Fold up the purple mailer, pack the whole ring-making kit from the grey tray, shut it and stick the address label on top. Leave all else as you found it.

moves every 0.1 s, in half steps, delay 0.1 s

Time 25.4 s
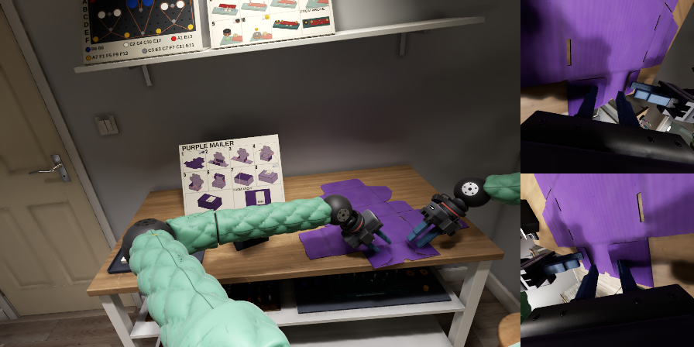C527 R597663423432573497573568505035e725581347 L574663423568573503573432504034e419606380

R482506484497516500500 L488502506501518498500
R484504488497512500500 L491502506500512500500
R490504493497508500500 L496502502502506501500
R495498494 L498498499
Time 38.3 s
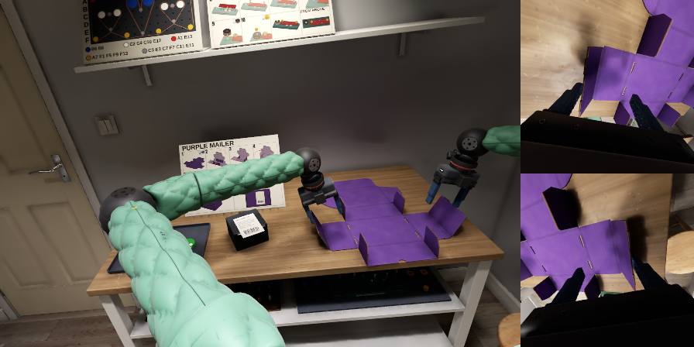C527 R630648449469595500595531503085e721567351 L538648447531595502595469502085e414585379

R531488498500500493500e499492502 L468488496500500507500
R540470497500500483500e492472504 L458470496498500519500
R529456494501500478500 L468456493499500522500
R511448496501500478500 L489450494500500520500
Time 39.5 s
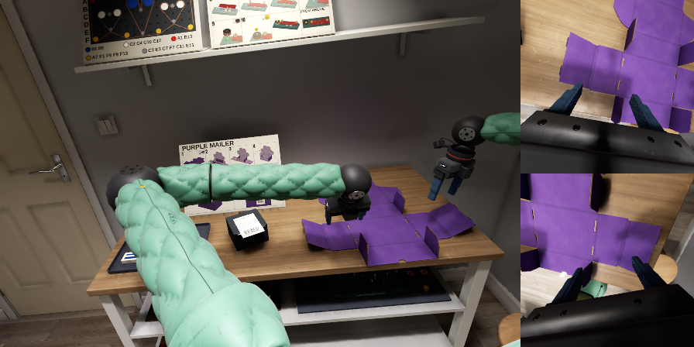C527 R624638444480598503586516549085e720561350 L549640426503582557600496502085e426572387

R459494482511456506500e491516516 L551524446548496506500
R456494479511454506500e492512514 L531554476530498503500
R463494482509464504500e489508514 L512560494516500502500
R478496489506482502500 L499534502
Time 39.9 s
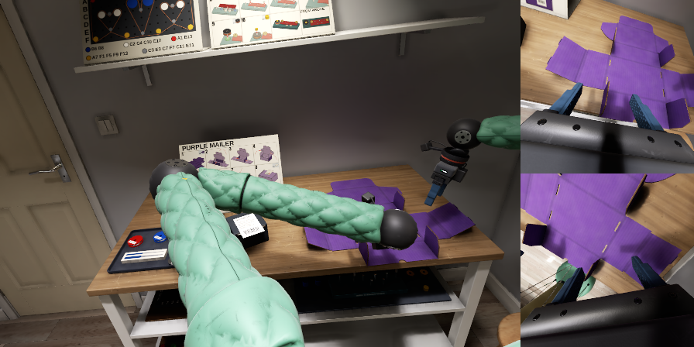C527 R616638440475597503564514576085e719562352 L558648417498562578600499503085e440580395

R494494495502496501500 L497506498
hold
hold
hold
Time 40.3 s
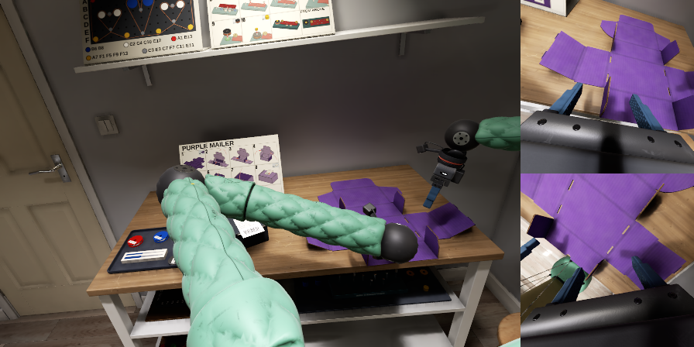C527 R615637439474597504561513578085e719562351 L558650417498561579600500502085e441581395

L497498500
R496498499
R496498499 L496498499
hold
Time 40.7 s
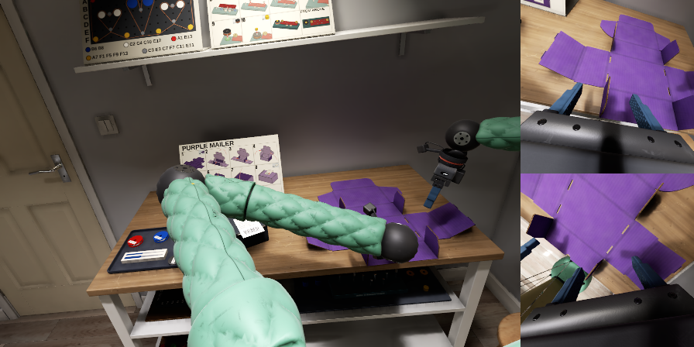C527 R615637440474597503561513578085e719562351 L558650418498561579600500502085e441581395

hold
hold
R483496490504480501460 L499518504500500500460
R466494482509462504460 L500538510500498500460e511522506
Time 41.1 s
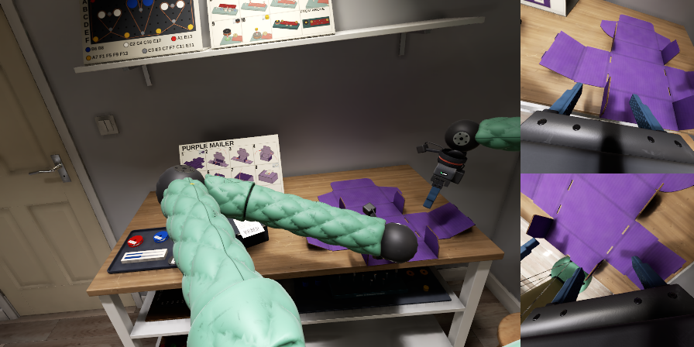C527 R614637439474596503557513581085e719563352 L558651418498561579600500502085e441582395

R456494479511454506460 L500548510500498500460
R457494478511454506476 L500542510500500500465
R455494476512452504500e484514521 L500538507
R458494476514454505500e487512518 L498526506
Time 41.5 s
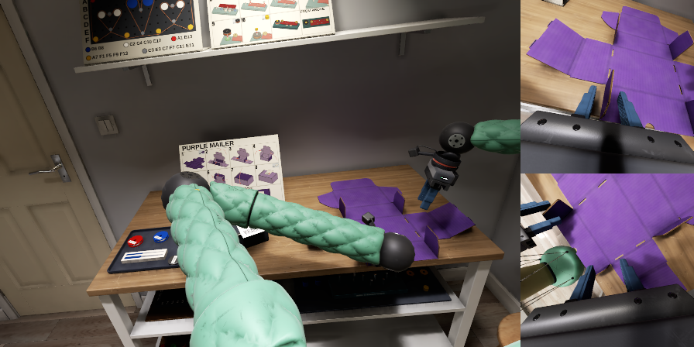C527 R606637435470595502530508595045e718565353 L558660420498562579600500503035e442586396

R460494477512454507500e487516518 L499512502
R462496477511456506500
R475494486506472502500
R489496494
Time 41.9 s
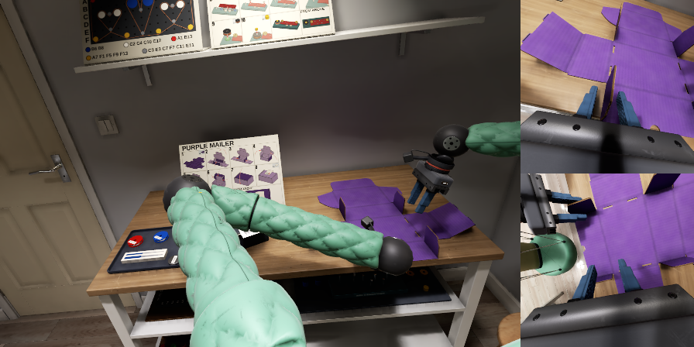C527 R598636431466594499497500600040e716567356 L559663421498562579600500503035e443588396

hold
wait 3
R498496496 L498496496
hold
hold
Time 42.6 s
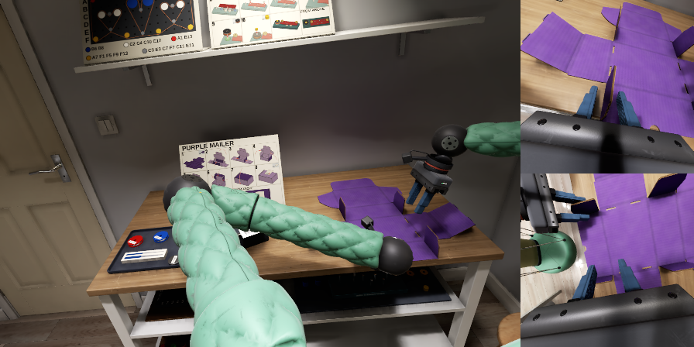C527 R598636431466594499497500600040e716567356 L558663421498562579600500503035e442588396

hold
L498498499500500500465
hold
hold
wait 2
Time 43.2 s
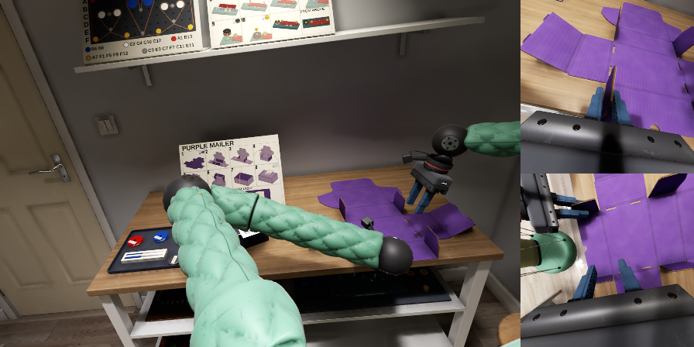C527 R598636431466594499497500600040e716567356 L558663421498562579600500503005e442588396

hold
L498494499493500500500
L498490503478500499500
L498488506466500499500e483478492
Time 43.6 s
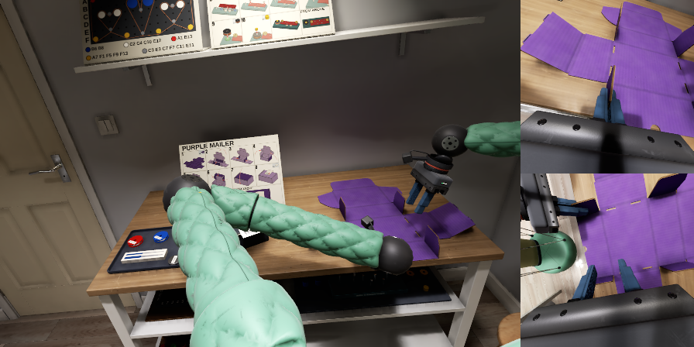C527 R598636431466594499497500600040e716567356 L559663421498563578600500503002e442588396

L498486509461500498500e480472493
L498488509460500497500
L499488512458500499500
L499490512458500499500
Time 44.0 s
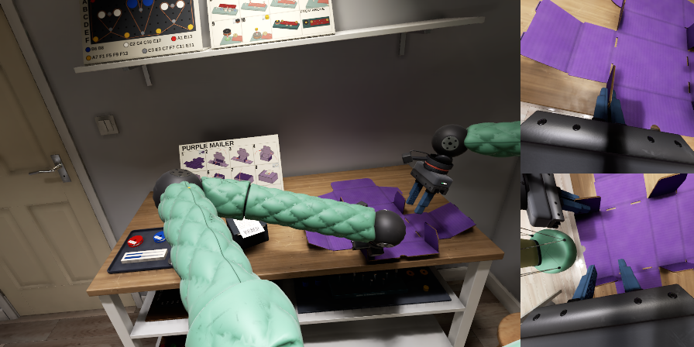C527 R598636431466594499497500600040e716567356 L558660423499583556600500502002e437582394

L499492512458498499500
Re494508508 L496494512458500499500e503496502
L498494513460500500500
L498494513460500500500
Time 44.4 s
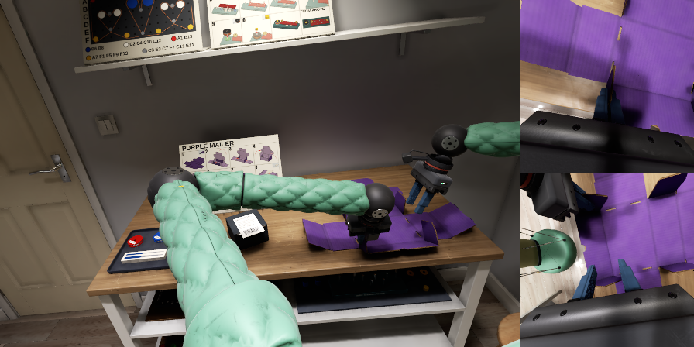C527 R598636431466594499497500600040e716567356 L558659426500595530600500502002e436580393

L499496512460500500500
L498496513458500499500
L498498513460500500500
L498498513460500500500
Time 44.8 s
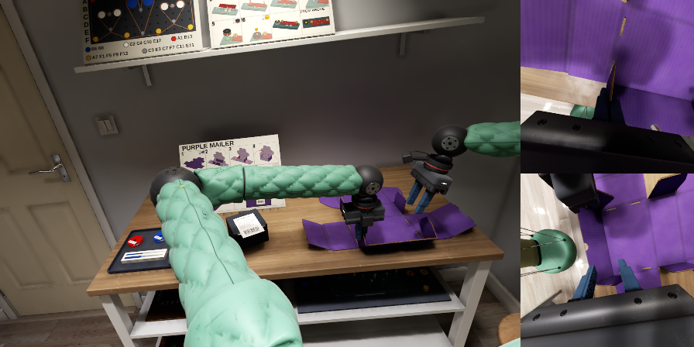C527 R598636431466594499497500600040e716567356 L558658429500600502600500502002e439582394

L498500513460498500500
L499502512460498500500e534526515
Re494508508 L499502512460500500500
R496504499 L498502513463500500500
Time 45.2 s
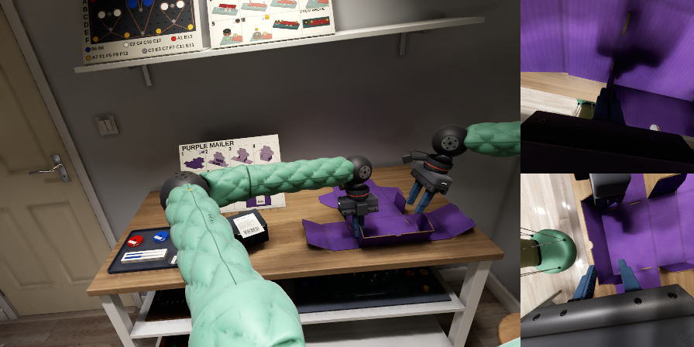C527 R598636431466594499497500600040e716568355 L558659432501596473600500503002e444586397

R490514500 L498504513463500500500
R485536496 L497510510460500500500
R482542497e480524523 L499508512460500500500
R481548498e480524523 L498504509470500500500
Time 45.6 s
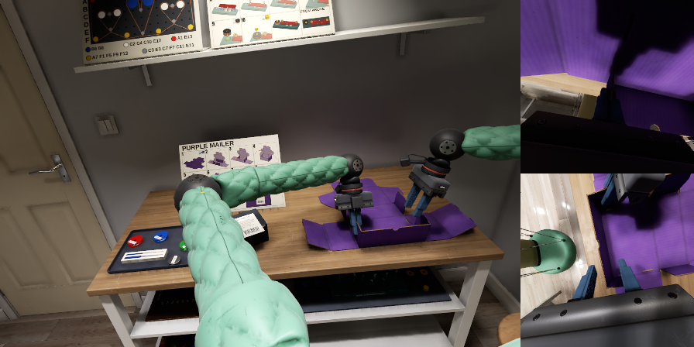C527 R596640431466594499497500600040e715569357 L558659435502587450600500503002e449591399

R480550497e480526523 L498502503486500499500
R478552496e479534524
R476552495e479534524
R481548496e476534525 L498498496
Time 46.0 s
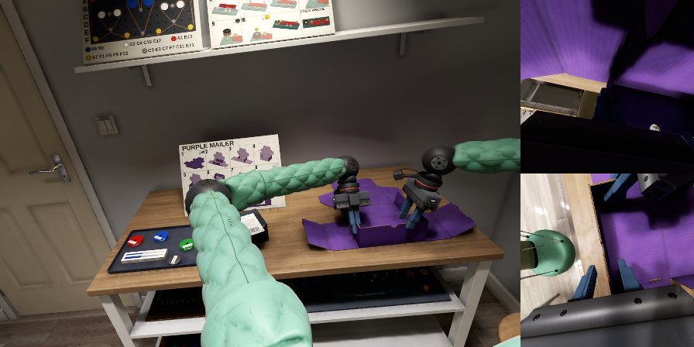C527 R592651431466594499497500600040e713573360 L558660436502579439600500503002e453594400

R484538498e480524520
R490524497
hold
hold
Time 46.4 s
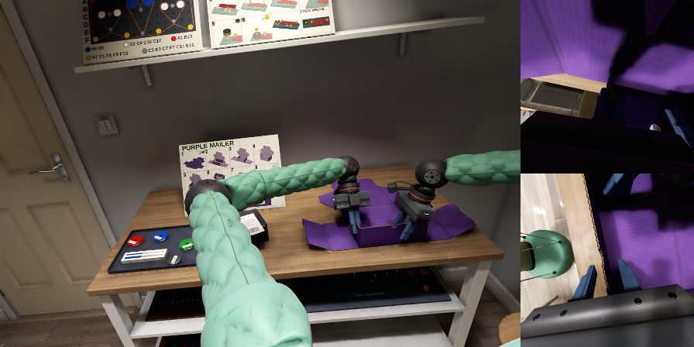C527 R589660431466594499497500600040e710577363 L558660436502579439600500503002e453595400

hold
hold
R498498499500500500460 L497498498498500499540
L497498498498500499540
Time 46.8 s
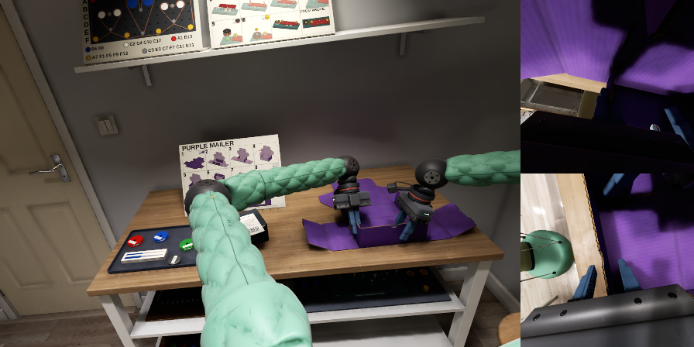C527 R589660430466594499497500600040e710577363 L558660436502579439600500503002e453594400

L498498499500500500540
L500496497500500500540
L500496497500500500538
hold
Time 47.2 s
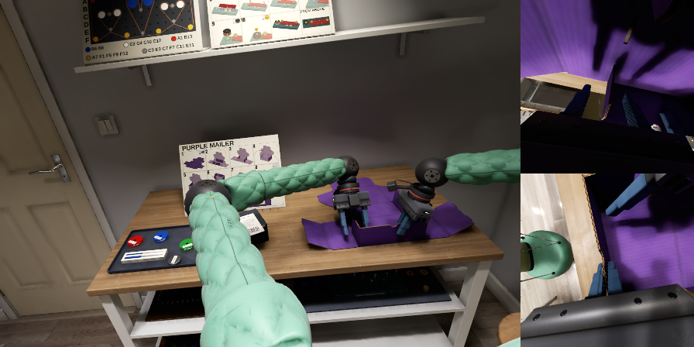C527 R589659431466594500497499600003e710576363 L558660436502579439600500503069e453595400

hold
hold
L499474512
L498432536
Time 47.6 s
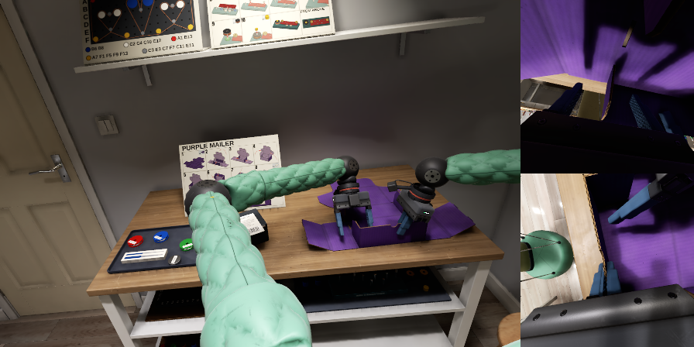C527 R589659431466594500497499600003e710576363 L558660436502579439600500503085e453595400

R498508496 L497410550502510497500
R498512496 L496422552507526490500e544466515
R498514496 L497452548512540484500e546478515
R498518496e489520512 L495476544514548481500e539488512
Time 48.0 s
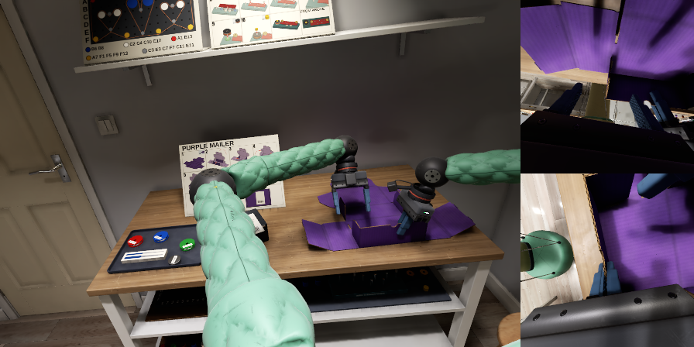C527 R589659431466594500497499600003e710576363 L558644448498582443599494487085e459587402

L494492538516550479500e534484511
L495498534516552479500e533474510
L495490536516552479500e525472506
L496496535517550480500e522490507
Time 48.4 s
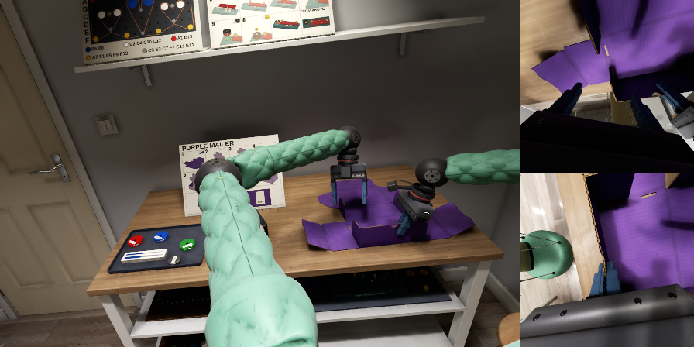C527 R589659431466594500497499600003e710576363 L557643456491588454585483451085e462581403

L496496535517550480500e516502505
L498494536516550479500e510506503
Re491520508 L498496536516550479500e509506502
L498496533516550479500e506508502
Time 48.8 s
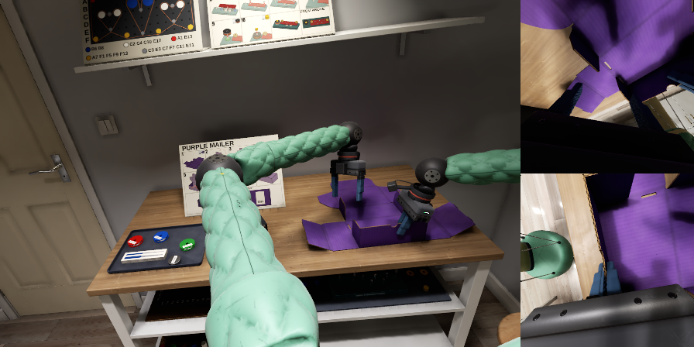C527 R589659431466594500497499600003e710576363 L556642463490594466562479425085e462580403

L498498533516552479500e500514500
Re490518510 L498494536516550479500e502508501
L499508534516550479500e500514500
Re491522508 L500522533516550479500e500536500
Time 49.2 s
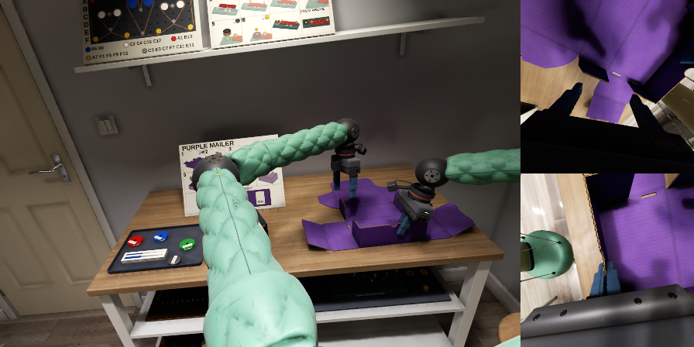C527 R589659431466594500497499600003e710577363 L556643471495598481523483404085e460581403

Re489516512 L502536527513540482500e502550501
L500564513507520490500
L499562504502506497500
L498532499
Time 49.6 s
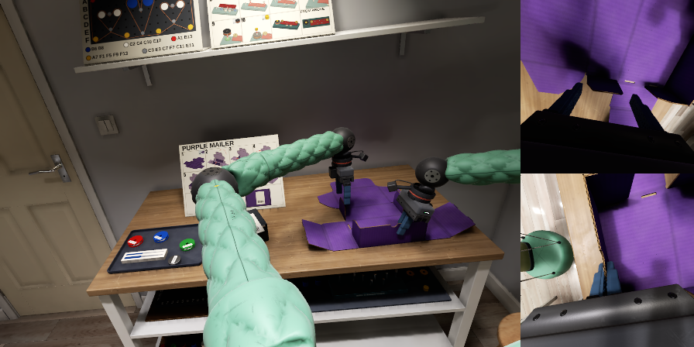C527 R589659431466594500497499600003e710577363 L557653475500599487503487401085e458588402

hold
L500496497
hold
L498510499
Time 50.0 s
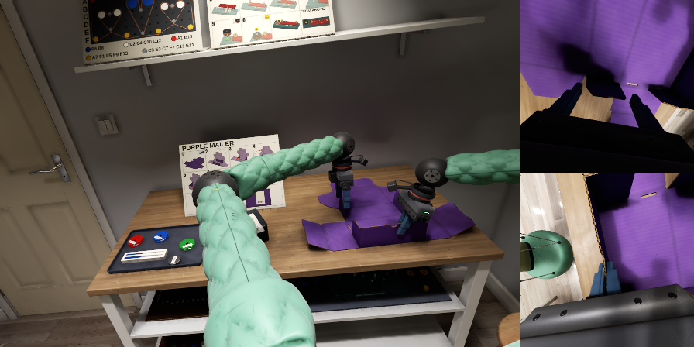C527 R589659431466594500497499600003e710577363 L557655475500599488503488401085e458590402

L498528496
L500534490
L498522483
L498508483
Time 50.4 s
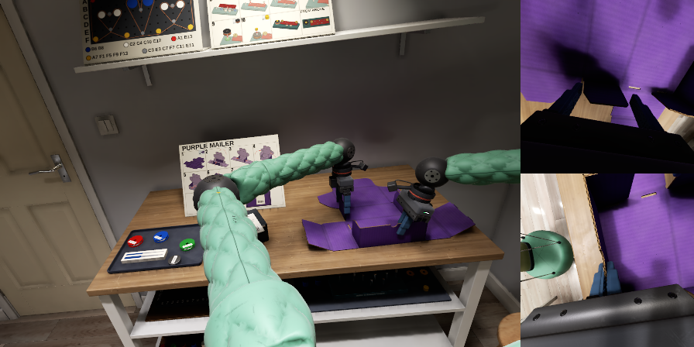C527 R589659431466594499497499600003e710577363 L557660474500599487503487401086e458593402

hold
L500496490500502500500
L500488490
L500482487
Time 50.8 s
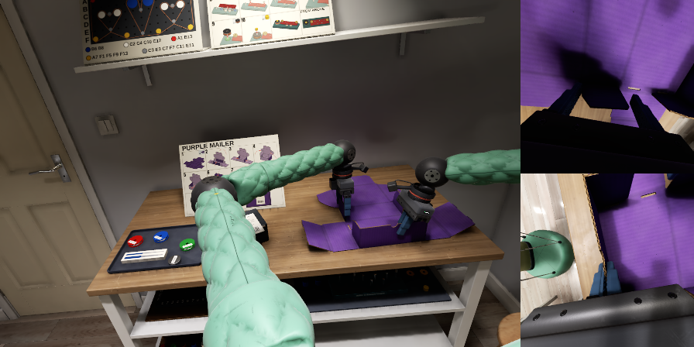C527 R589659431466594499496500600003e710577363 L557660473500599489503489401086e457593401

L499478484e506492502
L500476480
L501472476
L502472471
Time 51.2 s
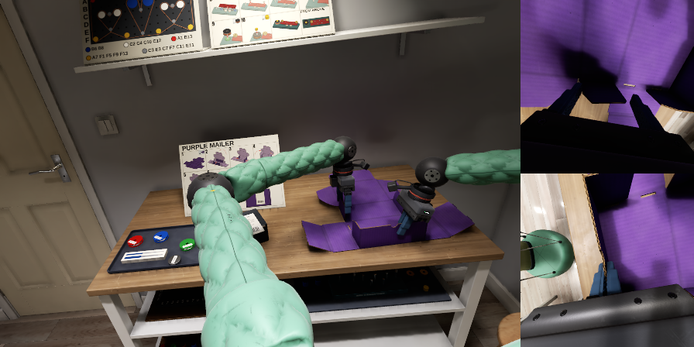C527 R589659431466594498496500600003e710577363 L557656471500599489503489401087e455590401

L501474466
L501476458
L500480457
L499484454
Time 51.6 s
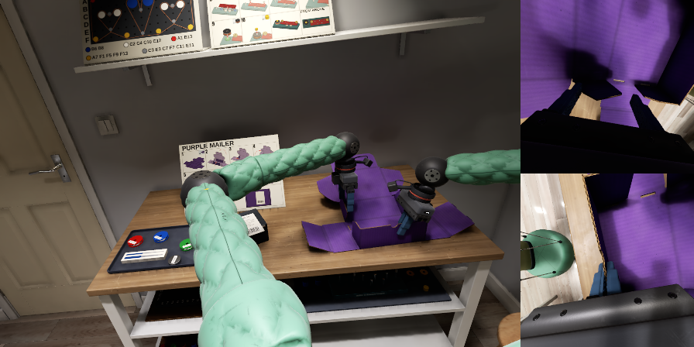C527 R589659430466594498495500600003e710577363 L557650464500600490503490401086e451588400

L500488453
L500494453e492500497
L500500453
L499506454
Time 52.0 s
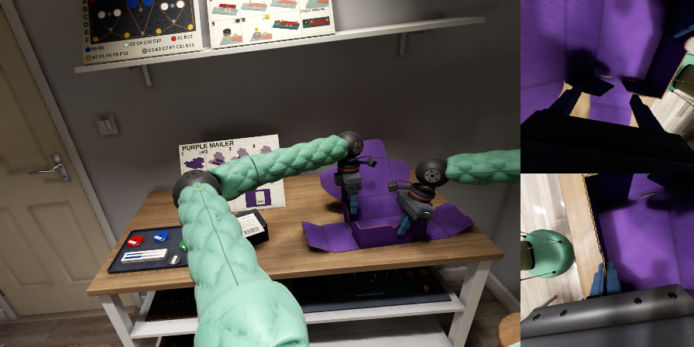C527 R589659430466594498495500600003e710577363 L557647455500600490503490401086e447586398

L500512457498500499500
L499516462500500500500
L500518467500500500500
L500518477
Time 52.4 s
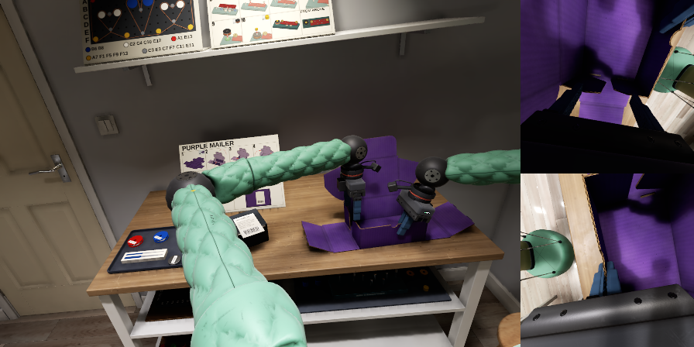C527 R589659430466594499495500600003e710577363 L558648448500600493503493400085e444587397

L498514486
L498512493496500499500
hold
hold
L498510493493500500500
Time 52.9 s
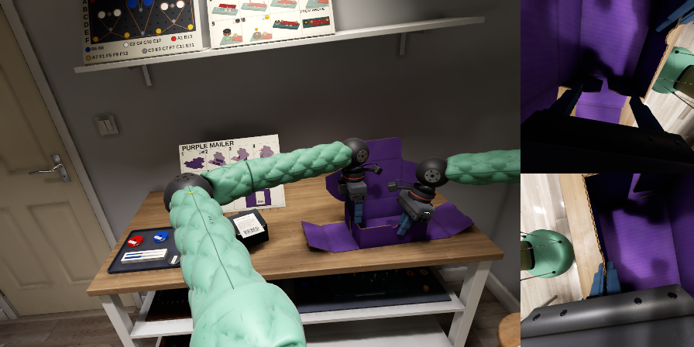C527 R589659430466594499495500600003e710577363 L558649447501600493503493400085e443587396

L498510489490500500500
L498510486490500500500
L499510484
L498514486504500501500
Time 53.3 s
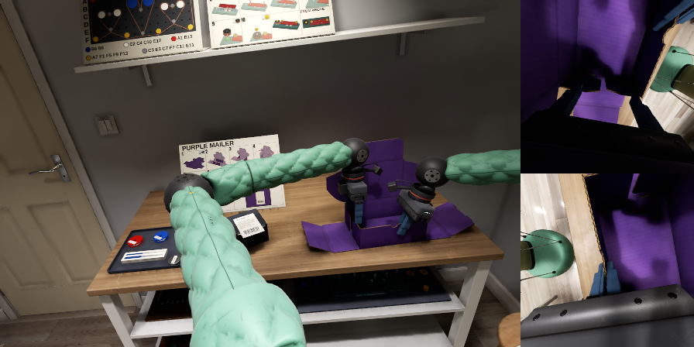C527 R589659430466594498495500600003e710577363 L558649445501600491503491400085e443588396

L499518492516500499500
L504516495513500500500
L508512496504500501500
L508512496502500501500e515506506
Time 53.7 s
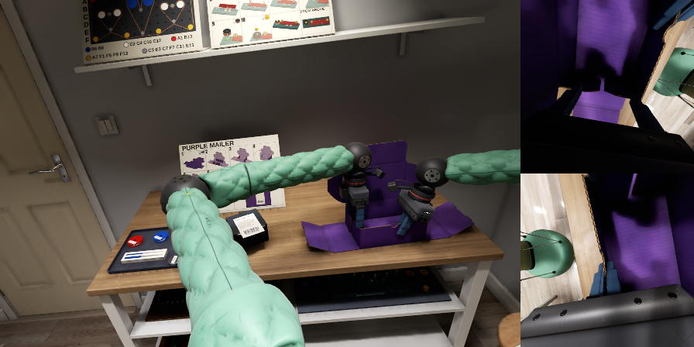C527 R589659430466594498495500600003e710577363 L558650444500600499502499400085e442588396

Le508506503
L502512497501498498500
hold
hold
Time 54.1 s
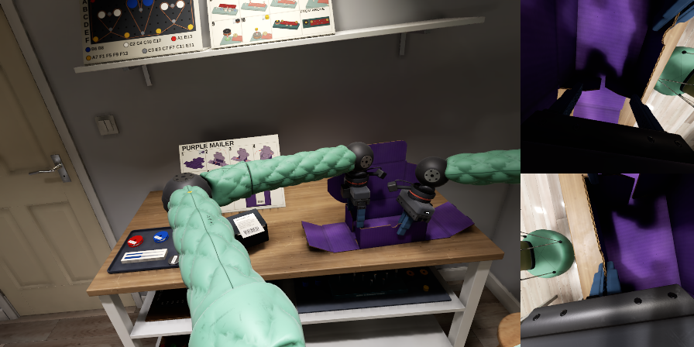C527 R589659430466594498495500600003e710577363 L559650444500600499502499400085e443587396

L502512497
R498498499500500500500
hold
hold
hold
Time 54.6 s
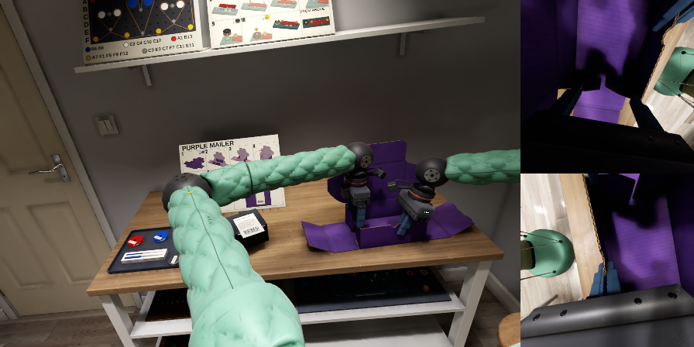C527 R589659431466594498495501600003e710578363 L559650444500600499502499400085e443587396

R500496497500500500500
hold
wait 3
R500496497500500500510 L501512498501498498496
R501492498500502500500
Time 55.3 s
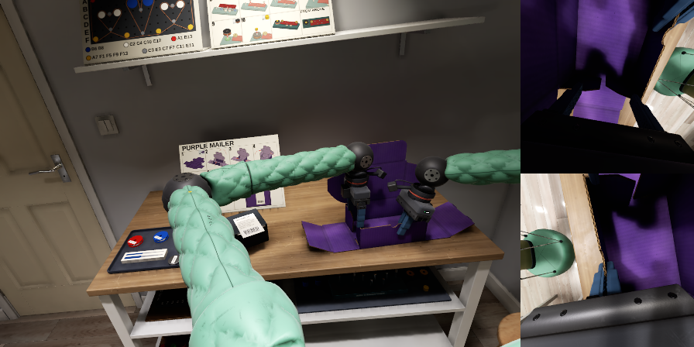C527 R589659430466594498495501600003e710577363 L559650444500600499502499400086e442587396

R514464498501506498500
R530438500500506500500 L501512498
R550424503496512502500e526474472
R565434506489522504500
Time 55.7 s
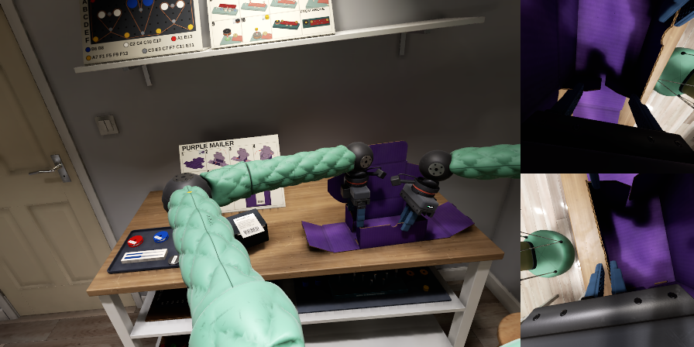C527 R593650431466594499498500600013e715573358 L559650444500600499502499400082e442587396

R578452513483538510500
R585478516479548512500
R591492518476552512500e537514458
R593490520476554512500e535508456
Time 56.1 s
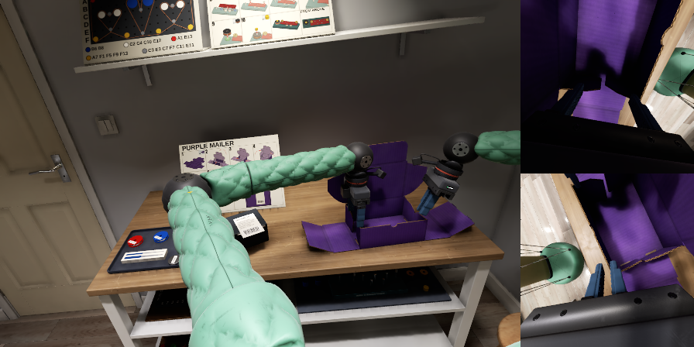C527 R610642434459591498526514596013e724573347 L559650444500600499503499400082e442587396

R590490520476554512500e530510460
R590490520476554512500e529516462
R592490521475552514500e526516465
R590490520476552512500e522508467
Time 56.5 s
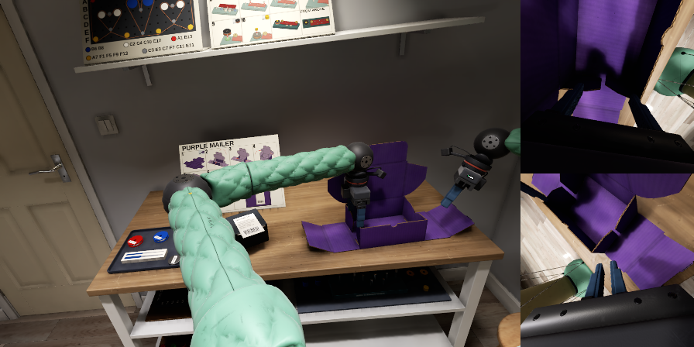C527 R630640439450587500558533574013e733574336 L559650444500600499503499400082e443586396

R587504520476552512500e518514473
R585514524476554512500e515522476
R572538524479548512500e509520484
R562570521481544508500
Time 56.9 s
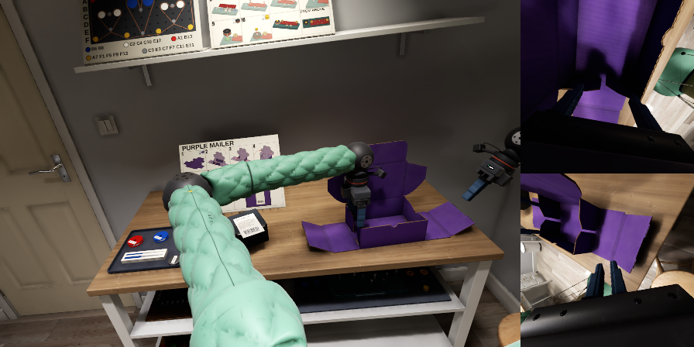C527 R646641443444583504575549545013e736576330 L559650444500600499503499400082e442586396

R544588521484536508500
R530594517488528506500
R510578507494516505500e488532523
R492546501499506504500e486522525
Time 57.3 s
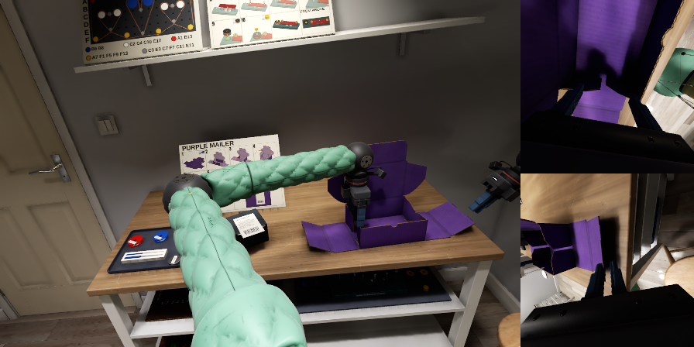C527 R657661448440580510580558516013e737584329 L559650444500600499503499400081e442587396

R472518501502500507500
R458502506504498511500
R456480512505496514500
R462470511504496515500
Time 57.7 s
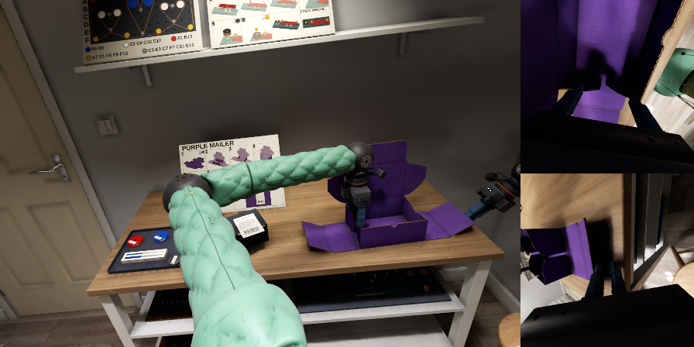C527 R651665449435575511576563517013e736588331 L559650444500600499503499400082e442587396

R460466513504498515500
R458474513505498514500
R459498512e480516530
R463520510505500504500e479518532
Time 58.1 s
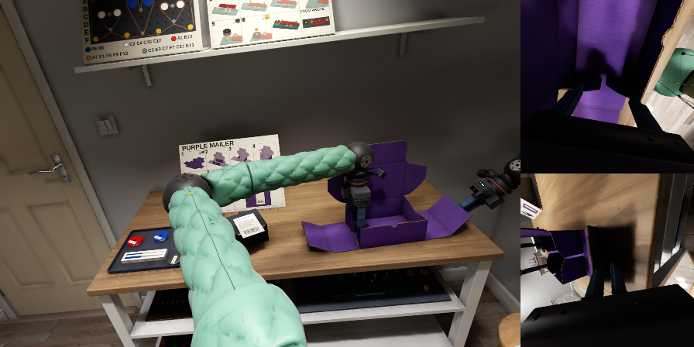C527 R644660452428569511570569519013e735590333 L559650444500600499503499400082e442587396

R470528507504500501500
R475520504506500499500
R475486504506500499500
R472460501506500499500
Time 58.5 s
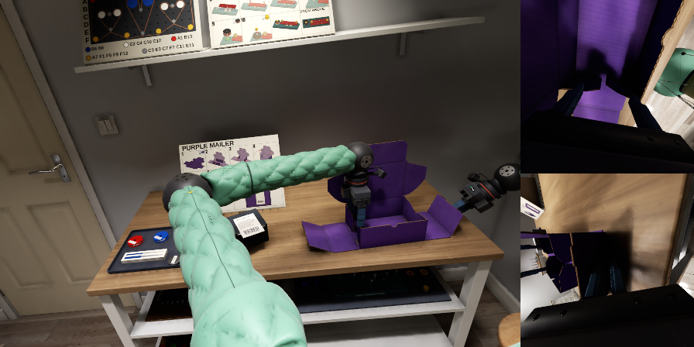C527 R638665453427567514569569522012e732592336 L559650444500600499503499400082e442587396

R466442499506500499500e492480514
R457444498504500501500e490482517
R448446499504500501500e486486522
R443454500506500499500e482490527
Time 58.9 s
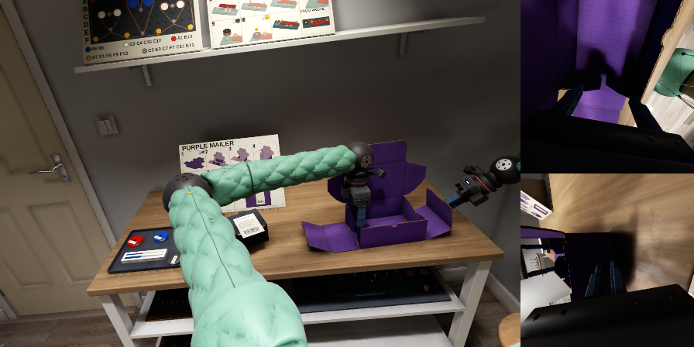C527 R632655454427567516568569524012e732588337 L559650444500600499503499400082e442587396

R441464498506500499500e481484528
R444472498505500496500
R463482500
hold
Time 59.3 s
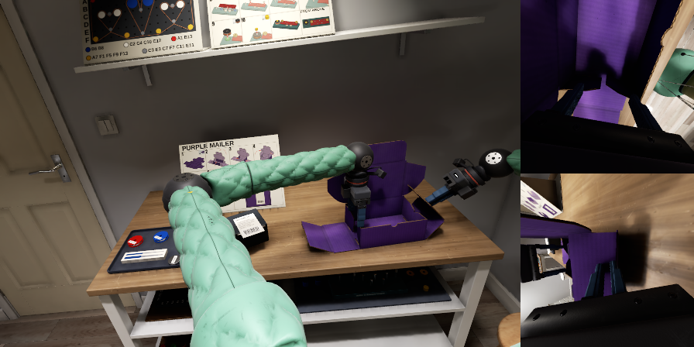C527 R621648454428567518569567527013e730583341 L559650444500600499503499400082e442587396

R496500499
R498500499
R498498499
hold
